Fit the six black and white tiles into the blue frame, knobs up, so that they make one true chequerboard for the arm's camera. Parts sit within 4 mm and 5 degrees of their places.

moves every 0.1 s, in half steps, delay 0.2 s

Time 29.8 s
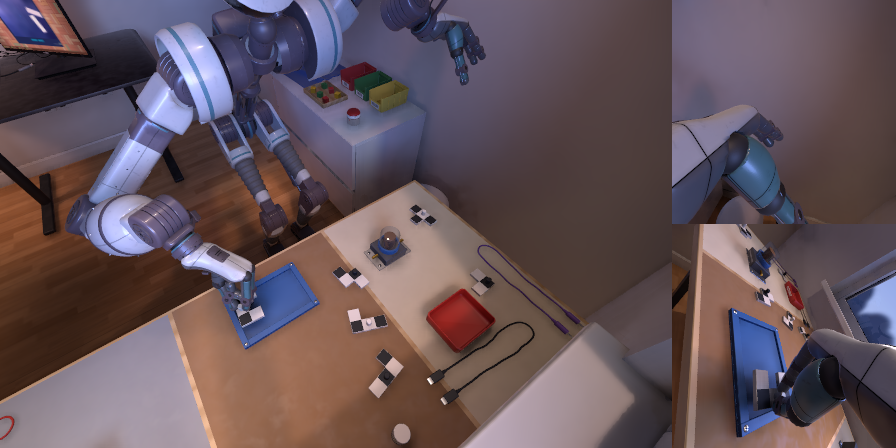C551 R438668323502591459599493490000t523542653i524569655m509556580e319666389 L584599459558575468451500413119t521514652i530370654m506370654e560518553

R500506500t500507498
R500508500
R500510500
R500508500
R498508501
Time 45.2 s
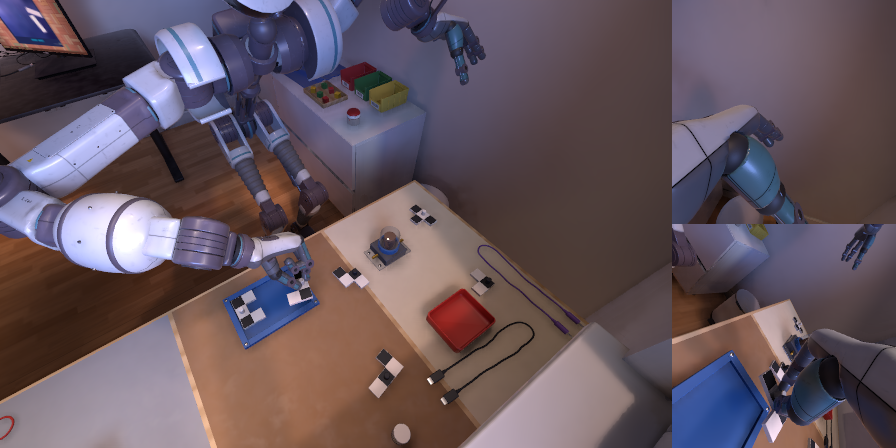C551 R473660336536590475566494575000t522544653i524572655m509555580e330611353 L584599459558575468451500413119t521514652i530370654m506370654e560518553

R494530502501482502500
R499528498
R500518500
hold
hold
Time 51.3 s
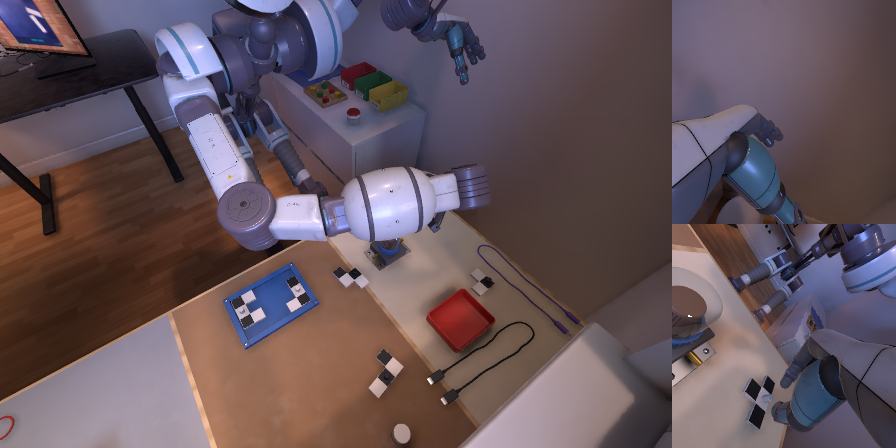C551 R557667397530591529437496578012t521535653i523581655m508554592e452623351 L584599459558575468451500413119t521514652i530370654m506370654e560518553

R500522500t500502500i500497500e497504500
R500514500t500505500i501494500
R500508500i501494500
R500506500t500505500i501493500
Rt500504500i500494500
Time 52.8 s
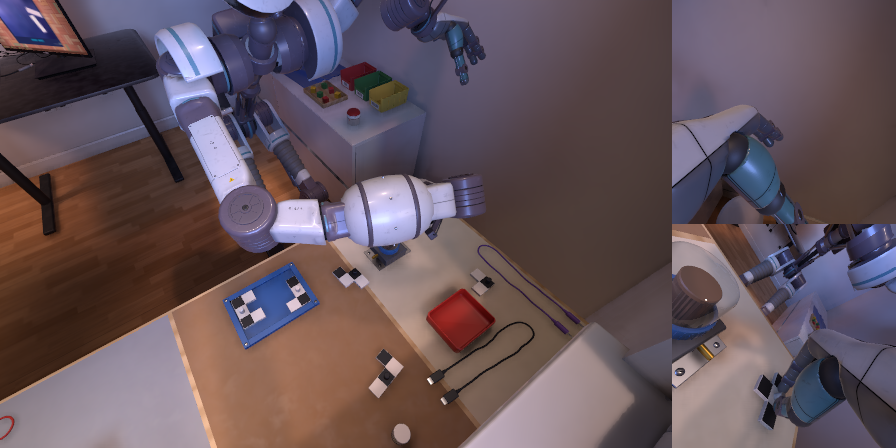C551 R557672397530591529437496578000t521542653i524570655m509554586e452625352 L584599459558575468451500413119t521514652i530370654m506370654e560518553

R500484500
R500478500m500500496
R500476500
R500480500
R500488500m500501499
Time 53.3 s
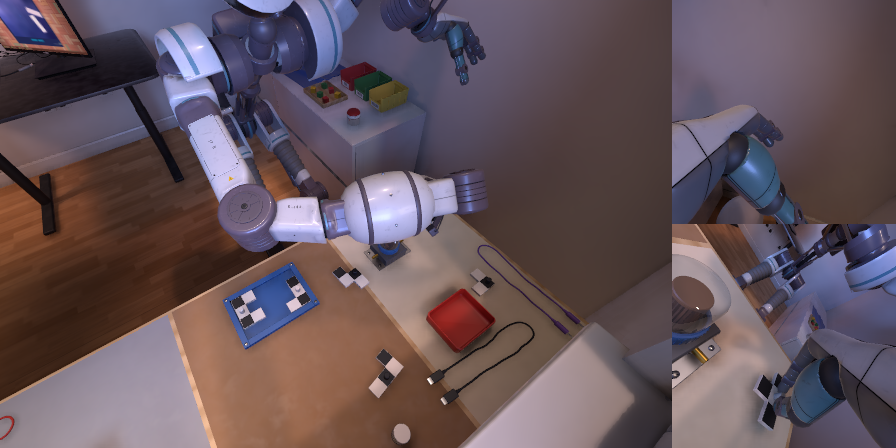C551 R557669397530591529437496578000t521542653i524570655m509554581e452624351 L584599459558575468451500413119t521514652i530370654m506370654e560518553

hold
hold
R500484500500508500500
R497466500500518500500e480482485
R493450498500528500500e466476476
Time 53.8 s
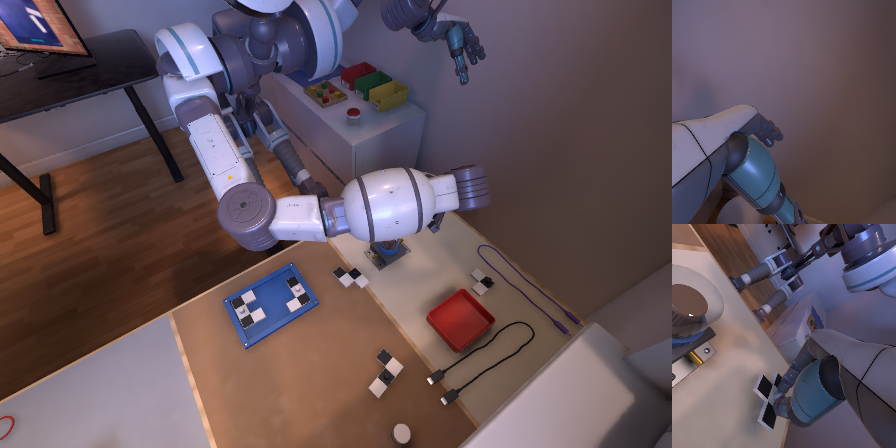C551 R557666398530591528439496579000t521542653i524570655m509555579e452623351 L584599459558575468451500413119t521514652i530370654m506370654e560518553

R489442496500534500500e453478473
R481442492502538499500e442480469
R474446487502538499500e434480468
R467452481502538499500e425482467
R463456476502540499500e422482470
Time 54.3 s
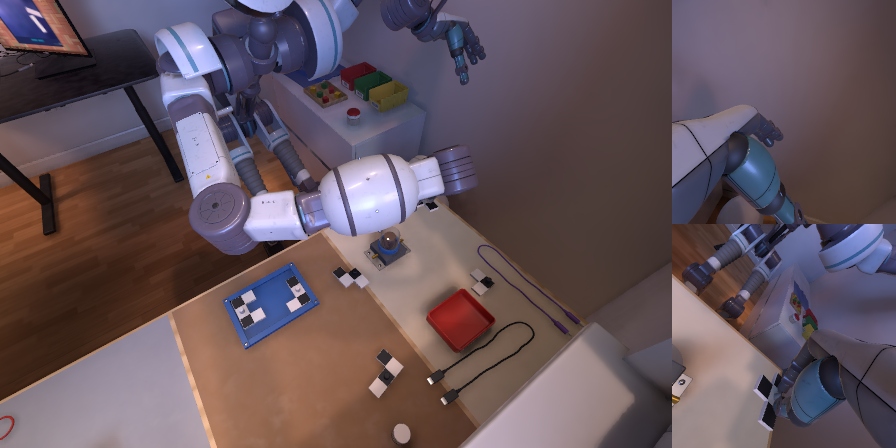C551 R554653396537591518463496593000t521542653i524570655m509555579e443617345 L584599459558575468451500413119t521514652i530370654m506370654e560518553

R458466472503540500500e416484472
R455470472503538500500e413484474
R451476470502538499500e411486479
R451480467502538499500e408482481
R451484467502538499500
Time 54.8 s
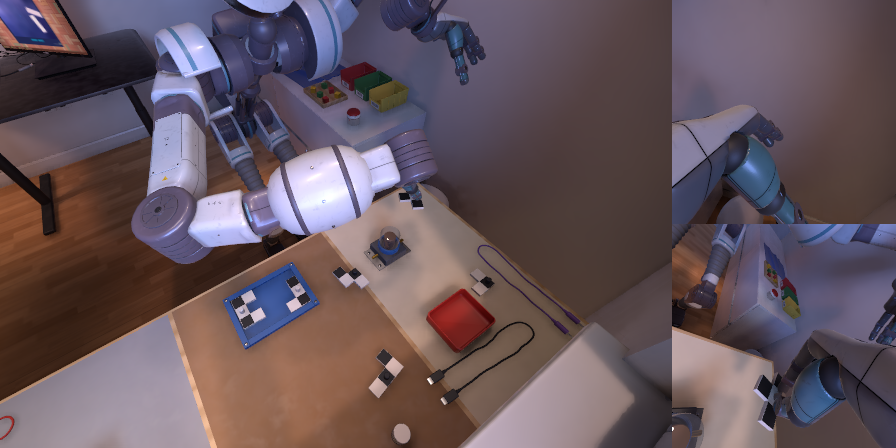C551 R544643389541591505498496600000t521542653i524570655m509555579e422612338 L584599459558575468451500413119t521514652i530370654m506370654e560518553

R449488469500538500500
R449488469500538500500
R451490467502538499500
R451492467502538499500e415480499
R450494466500538500500e417476502
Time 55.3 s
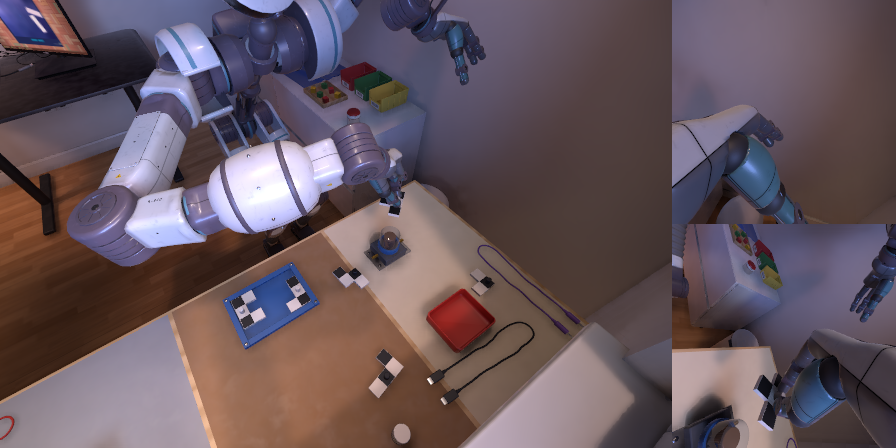C551 R529639379540591488537496593000t521542653i524570655m509555579e394606334 L584599459558575468451500413119t521514652i530370654m506370654e560518553

R450494466500538500500e423478505
R451494467500538500500e425482509
R451498467500538500500e429484510
R450498466500538500500e430484512
R450500466500540500500
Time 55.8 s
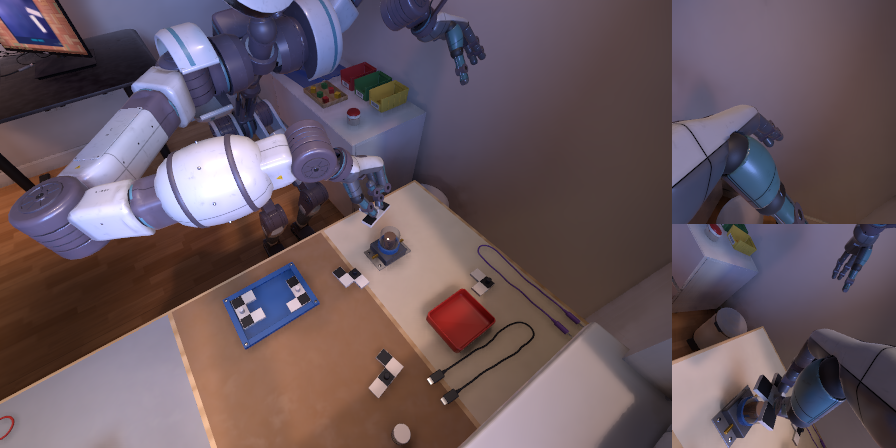C551 R517637370534591477564496577000t521542653i524570655m509555579e378602335 L584599459558575468451500413119t521514652i530370654m506370654e560518553

R451498467500540500500
R451500467500538500500
R451500465500538500500
R451500465500538500500
R453502466500540500500
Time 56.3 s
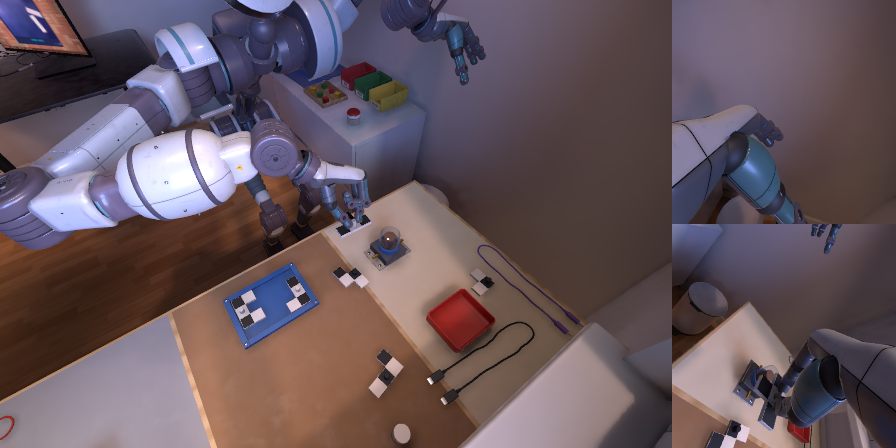C551 R502637360523591466589495546000t521542653i524570655m509555579e358599340 L584599459558575468451500413119t521514652i530370654m506370654e560518553

R451504467500540500500e457490516
R451504467498538501500e461490516
R451504465498538501500
R453508466500540500500
R453510463500540500500
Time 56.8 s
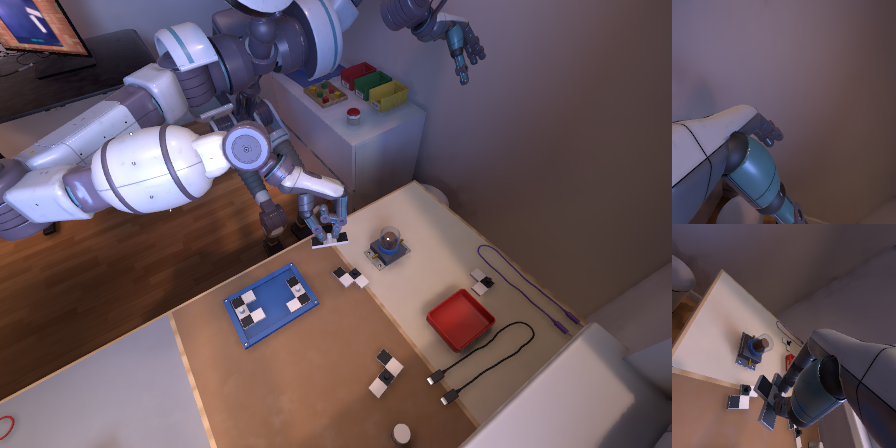C551 R490638351511591460599495515000t521542653i524570655m509555579e349598343 L584599459558575468451500413119t521514652i530370654m506370654e560518553

R453510466498538501500
R451512465498538501500
R453514466498540501500
R454518465498540501500
R455520466498538501500e489500506
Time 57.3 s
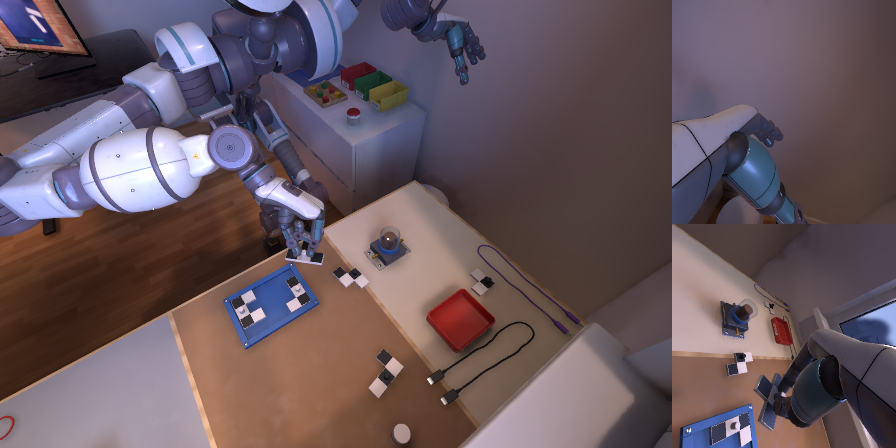C551 R476641342496591459598494479000t521542653i524570655m509555579e341600347 L584599459558575468451500413119t521514652i530370654m506370654e560518553

R457526468500538503500
R459530468500540503500
R464538470498540501500
R469546474498538501500
R477554480500538503500
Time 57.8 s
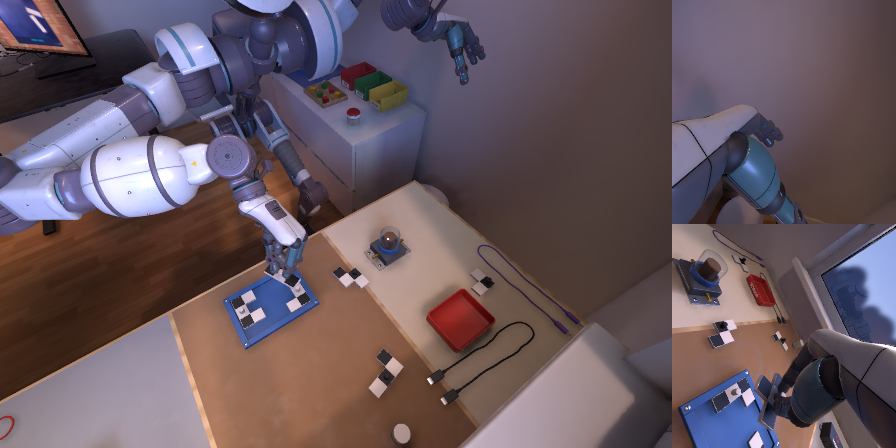C551 R464647333482591463584495446000t521542653i524570655m509555579e338601348 L584599459558575468451500413119t521514652i530370654m506370654e560518553

R484558487500538503500e535518483
R492556493498536501500e543518481
R498552497498532501500
R502546499500518503500
R502534499
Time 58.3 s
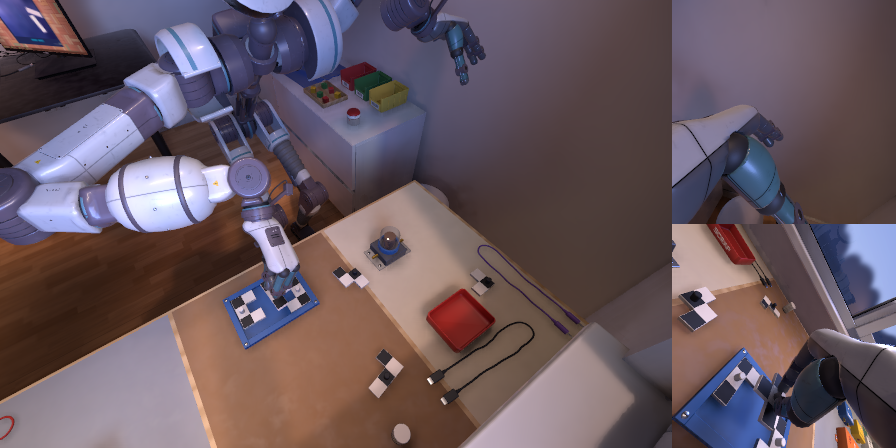C551 R458663329470591472558495419000t521542653i524570655m509555579e345607345 L584599459558575468451500413119t521514652i530370654m506370654e560518553

R500520500500500500500
hold
R498500501500500500500
hold
R501500502
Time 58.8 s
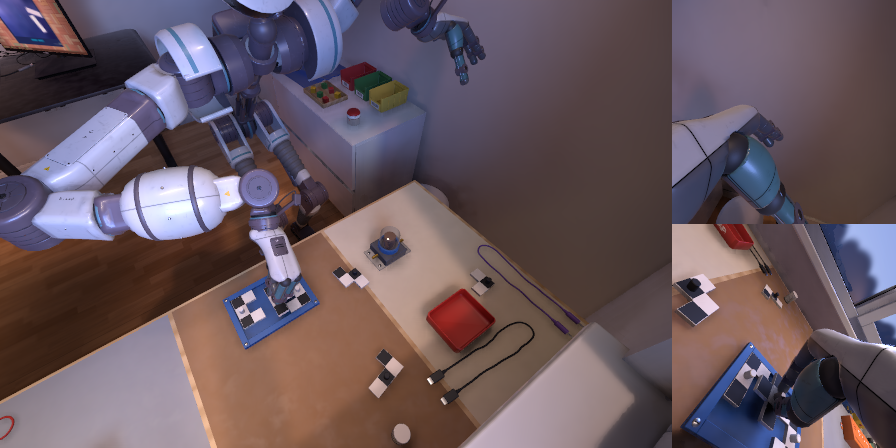C551 R458667329469591473556495418000t521542653i524570655m509555579e347609344 L584599459558575468451500413119t521514652i530370654m506370654e560518553

R503502500
R503504500
R500508500
R500510500
R500510500
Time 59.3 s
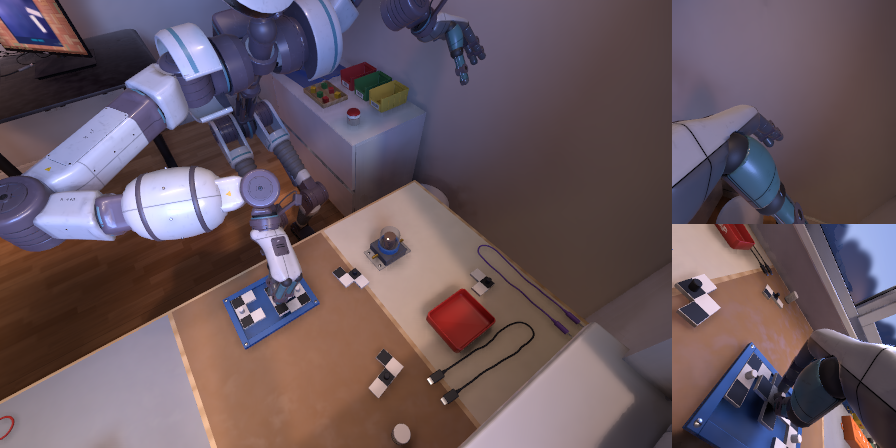C551 R459668329469591473556495418000t521542653i524570655m509555579e347610344 L584599459558575468451500413119t521514652i530370654m506370654e560518553

R500508500
R500508500
R503508500
R504508499
R504508499497500500500
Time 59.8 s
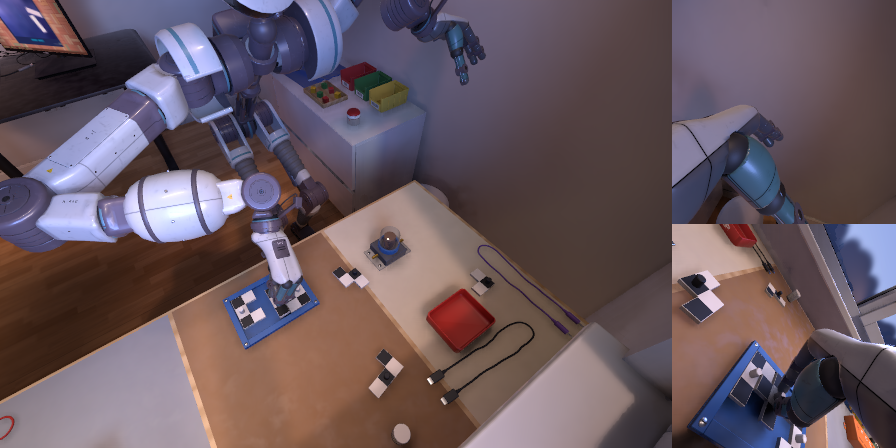C551 R459670329469591473556495418000t521542653i524570655m509555579e348611344 L584599459558575468451500413119t521514652i530370654m506370654e560518553

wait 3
Rt501503500i501496499
R500500500t500499500i500499500
Ri500501500
hold
Rt500499500i500501500
Ri499501500
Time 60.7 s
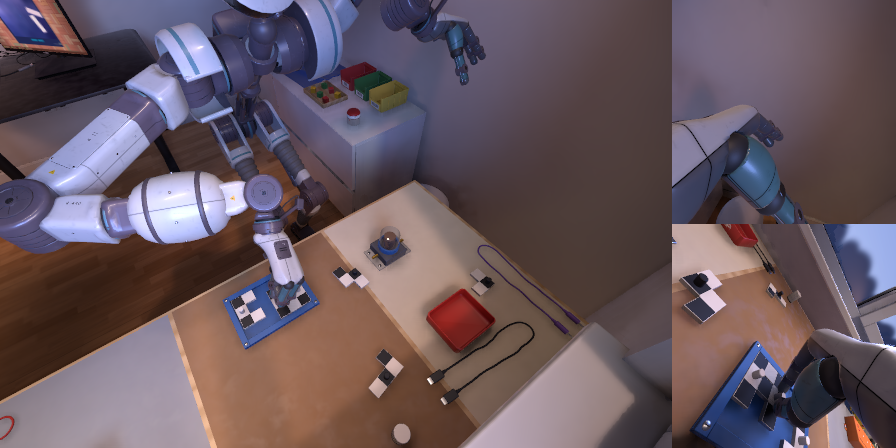C551 R459671329469591472556494418002t521541653i524571656m509555579e348611344 L584599459558575468451500413119t521514652i530370654m506370654e560518553

Rt500495500i499506500m500500501
Rt501490500i499510499m500499506
Rt501490500i499508499m500499505
Rt501491500m500497506
R500500500t501494500m500498505
Rm500499505
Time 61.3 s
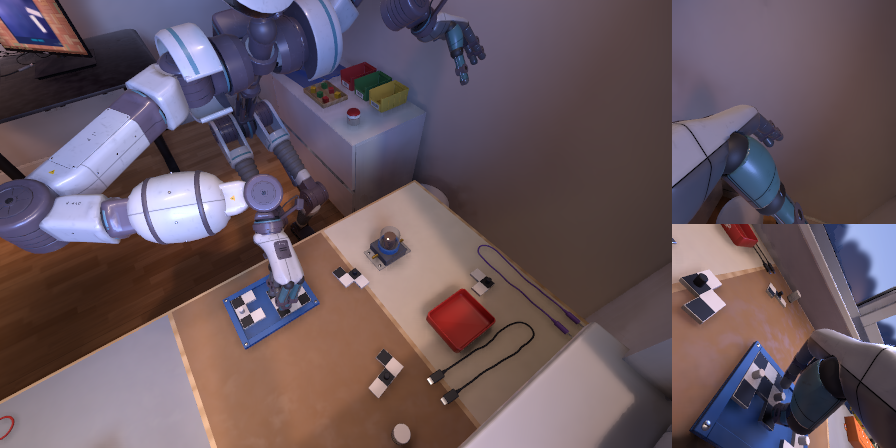C551 R459671329469591472556494418015t521531653i523581655m509554585e348611344 L584599459558575468451500413119t521514652i530370654m506370654e560518553

Rt501499500
R500498500m500501502
R500496500t501501501m500501502
R500496500t501503501
R500496500t500505500m500501502
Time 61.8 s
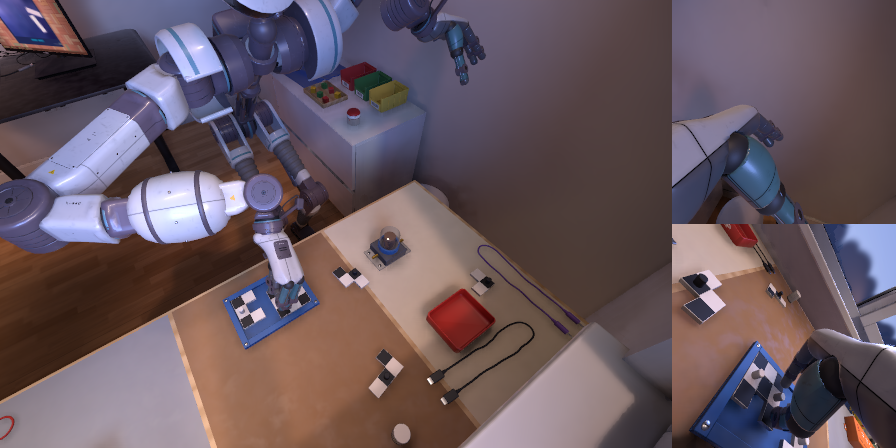C551 R459671329469591472556494418018t522529653i523581655m509553591e348611344 L584599459558575468451500413119t521514652i530370654m506370654e560518553

R500494500t500505500
R500484500t499504500
R500472500502498499500e496482501
R512460506502496499500
R535454515501492502500
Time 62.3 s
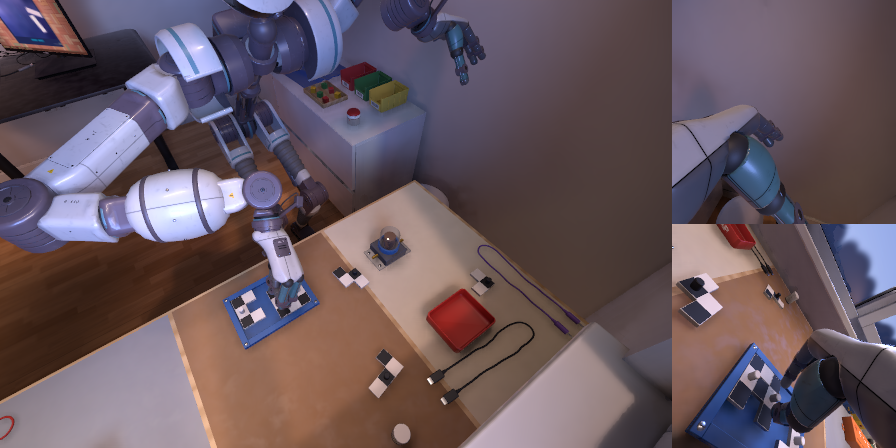C551 R459667329469591472557494418012t521535653i523581655m509554593e348609344 L584599459558575468451500413119t521514652i530370654m506370654e560518553

R562462527501490502500
R584474535501488502500e586496470
R595488539500486500500e597498471
R598494540500486500500e600502474
R596500541502486499500e600508482
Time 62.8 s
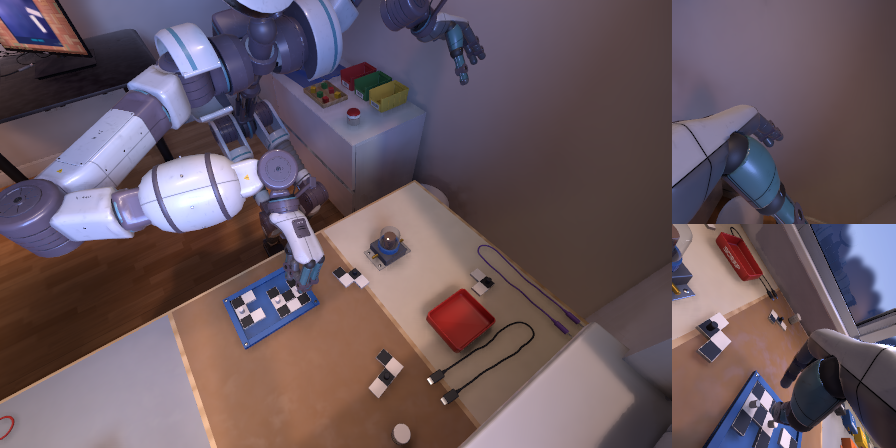C551 R476659336472591470564495424012t521535653i523581655m509554593e364607338 L584599459558575468451500413119t521514652i530370654m506370654e560518553

R596504541502486499500e598508486
R590510539502486499500e589508490
R579516535500488500500
R558520525500490500500
R535528515502492499500
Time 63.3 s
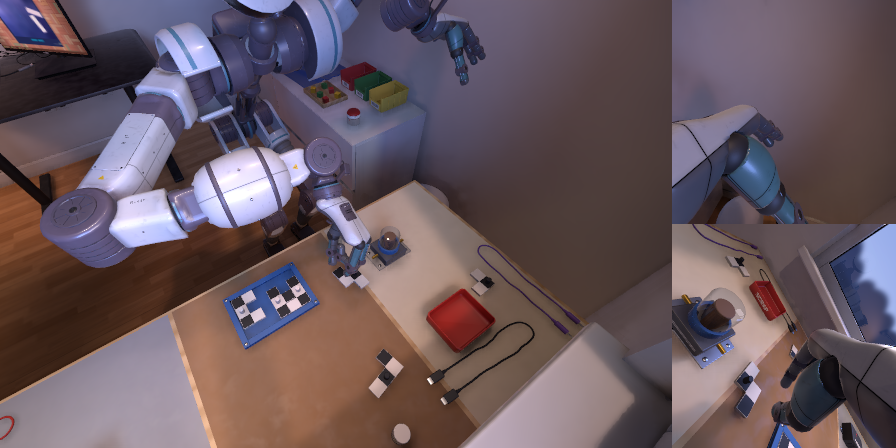C551 R499660345475591468572496431012t521535653i523581655m509554593e385609335 L584599459558575468451500413119t521514652i530370654m506370654e560518553

R516526508
hold
R500502500
hold
hold
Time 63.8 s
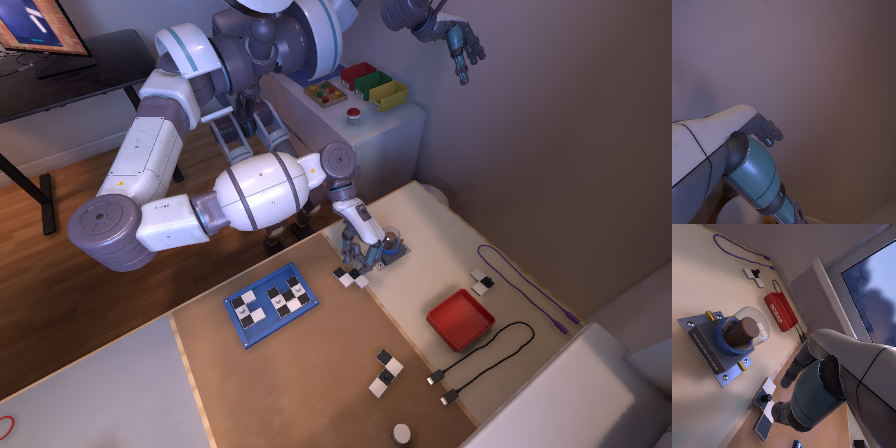C551 R506665348476592467575496434012t521535653i523581655m509554593e394613335 L584599459558575468451500413119t521514652i530370654m506370654e560518553

R501516502
R501532502500498500500e501510502
R500534500
R499524498t500502500i500499500
R500516500t500505500i500496500
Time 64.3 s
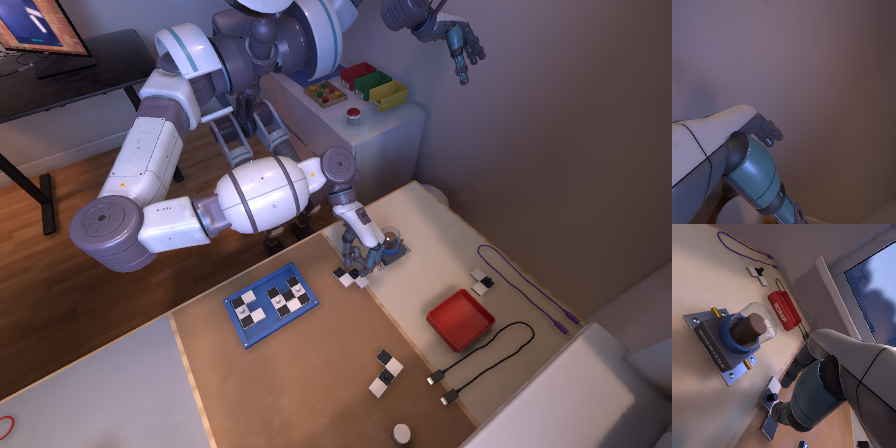C551 R506670348477592467576496435012t521535653i523581655m509554593e394614335 L584599459558575468451500413119t521514652i530370654m506370654e560518553

R500510500t500505500
Rt500505500i500496500
Rt500505500i501496500
Rt500505500i501496500
Rt500505500i501495500
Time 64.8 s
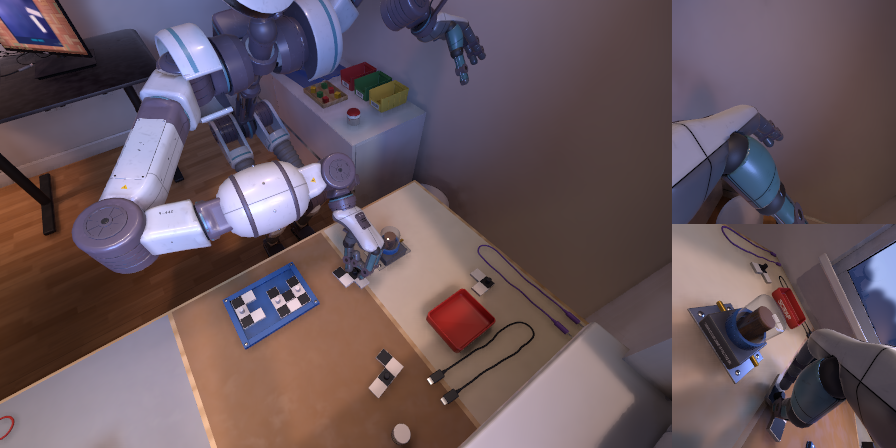C551 R506672348477592467576496435004t521541653i524577655m509554593e394616335 L584599459558575468451500413119t521514652i530370654m506370654e560518553

Rt500500499i500496500
Rt500502499i500499499
Rt500506498i500496498m500500498
Rt501508498i501495498m500499496
hold
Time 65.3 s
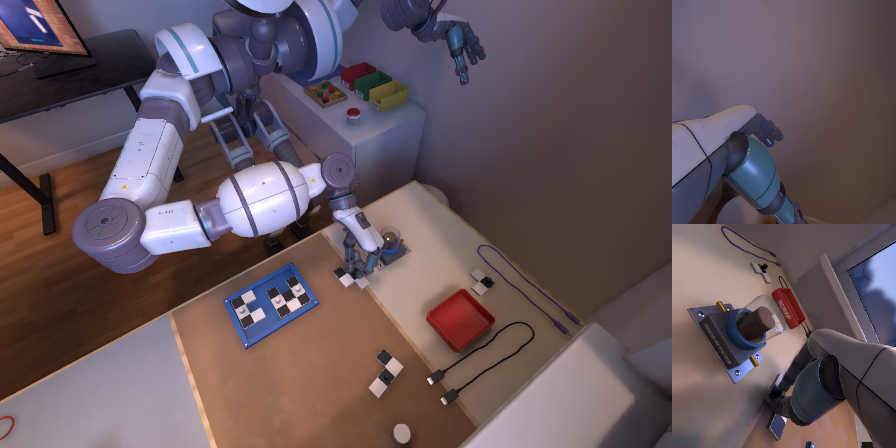C551 R506672348477592467576496435000t521543653i524573655m509554593e394616335 L584599459558575468451500413119t521514652i530370654m506370654e560518553

Rm500500496
Rm500500496
Rm500500496
R500496500m500500496
R500492500
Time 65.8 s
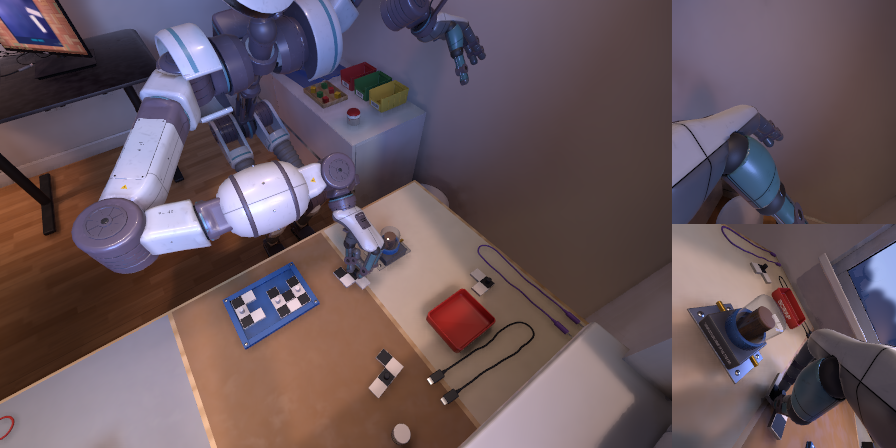C551 R506672348477592467576496435000t521545653i524573654m509553586e394616335 L584599459558575468451500413119t521514652i530370654m506370654e560518553

R500484500m500500497
R500478500
R500476500m500501498
R501478502
hold
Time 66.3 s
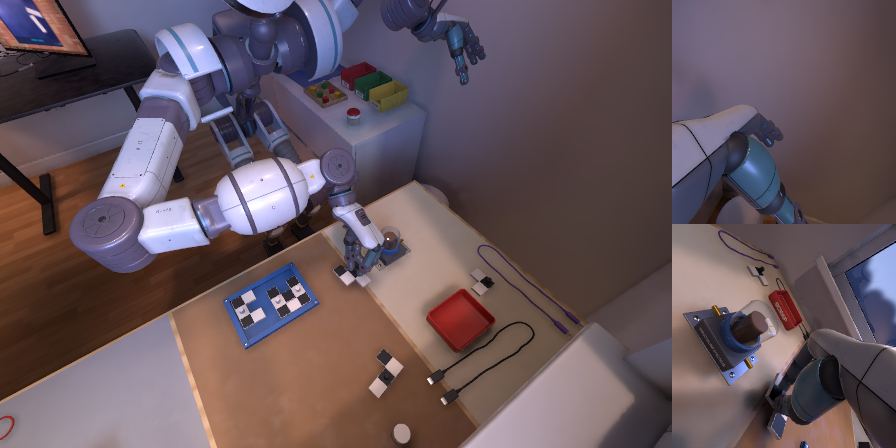C551 R506669348477592467576496435000t521545653i524573654m509554582e393615335 L584599459558575468451500413119t521514652i530370654m506370654e560518553

R500496500m500501499
hold
hold
R497484500500492500500e486484498
R492468499500484500500e470474498
R475460497500474500500e439472500
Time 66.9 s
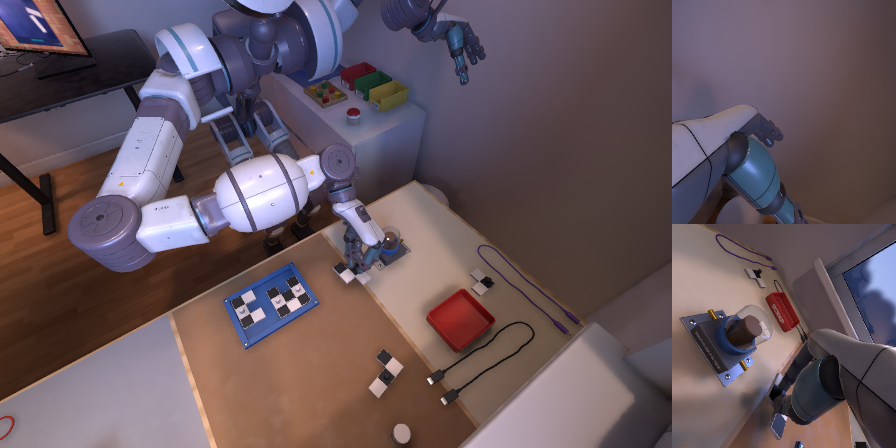C551 R506666348477592467576496435000t521545653i524573654m509555580e394614335 L584599459558575468451500413119t521514652i530370654m506370654e560518553

R455466495500466500500e404474505
R441472490499462498500
R436480487499460498500
R433490487502460499500
R434494488502462499500
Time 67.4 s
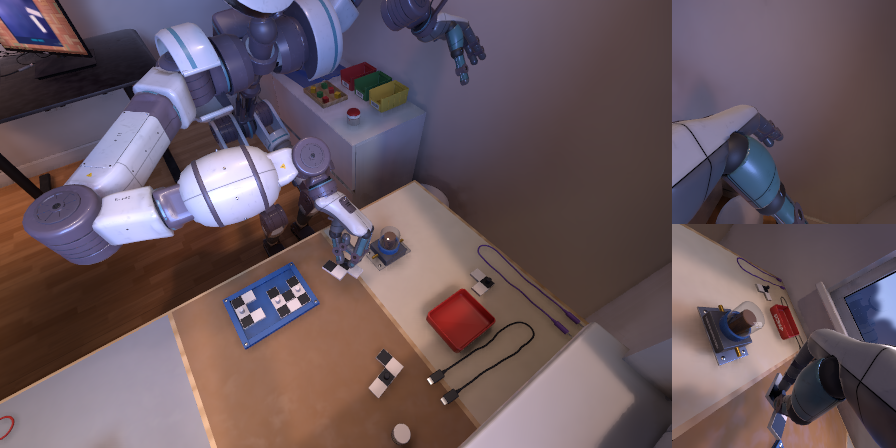C551 R497658347487591461591495459000t521545653i524573654m509555580e369606337 L584599459558575468451500413119t521514652i530370654m506370654e560518553

R433496487502462499500
R433496487502460499500
R432498485502460499500
R432500485502460499500
R432502485502460499500
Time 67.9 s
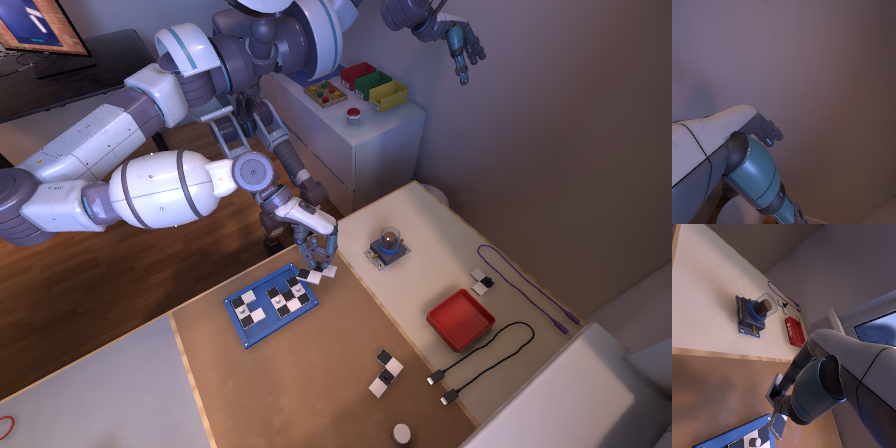C551 R480656344502591458600495494000t521545653i524573654m509555580e337604349 L584599459558575467451500413119t521514652i530370654m506370654e560518553

R432502485502462499500
R435502485502462499500
R435504485500460500500
R434506484500460500500
R434510484502462499500
